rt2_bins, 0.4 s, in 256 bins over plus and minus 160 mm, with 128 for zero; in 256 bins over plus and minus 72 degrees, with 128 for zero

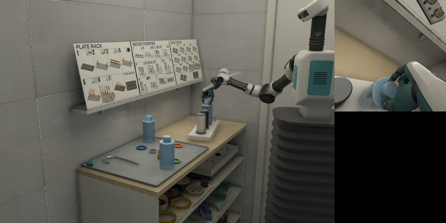R 516 -564 196, 0 1 -100, 88 -48 0, 19, tips 15 25 124, 16 73 125, 6 45 63, -10 42 56, -22 41 51. Base. Camera 377 1602 654, 18 -95 -24, -98 -19 0

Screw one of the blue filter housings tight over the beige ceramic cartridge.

0 128 127 127 127 128 48 246 129 127 128 128 128 128 128 128 128 128 128 128 128 128 128 128 128 128
